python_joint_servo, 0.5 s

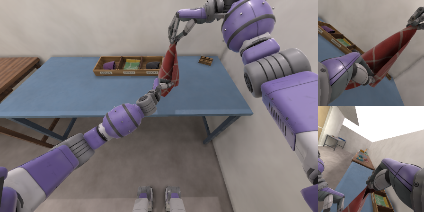R joints 92 18 -34 46 102 -86 -56, 608 -60 401, -4 48 -88, 19 86 47, 0, tips 11 42 124, 22 48 125, 4 51 127, -12 47 122. L joints 47 20 -56 95 -23 -36 140, 568 -67 204, 46 -84 -28, -88 -48 0, 0, tips 13 -40 125, 19 -50 126, 4 -49 126, -13 -47 121. Torso joints 496. Base. Head 0 54. Camera 122 0 600, 59 0 -81, 0 -100 0
right.servo_j([1.607, 0.319, -0.590, 0.799, 1.782, -1.506, -0.973])
right.gripper.move(0.000)
right.move_thumb(0.011, 0.042, 0.124)
right.move_index(0.022, 0.048, 0.125)
right.move_middle(0.004, 0.051, 0.127)
right.move_ring(-0.012, 0.047, 0.122)
left.servo_j([0.819, 0.348, -0.979, 1.666, -0.394, -0.637, 2.448])
left.gripper.move(0.000)
left.move_thumb(0.013, -0.040, 0.125)
left.move_index(0.019, -0.050, 0.126)
left.move_middle(0.004, -0.049, 0.126)
left.move_ring(-0.013, -0.047, 0.121)
torso.move(0.496)
base.move(0.000, 0.000, 0.000)
head.move(-0.001, 0.943)

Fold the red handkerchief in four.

right.servo_j([1.485, 0.417, -0.579, 1.088, 1.730, -1.361, -0.768])
right.move_thumb(0.018, 0.063, 0.116)
right.move_index(0.019, 0.037, 0.120)
right.move_middle(0.005, 0.042, 0.122)
left.servo_j([0.894, 0.456, -1.037, 1.774, -0.233, -0.751, 2.371])
left.move_thumb(0.017, -0.063, 0.116)
left.move_index(0.020, -0.037, 0.120)
left.move_middle(0.004, -0.042, 0.123)
head.move(-0.002, 0.942)
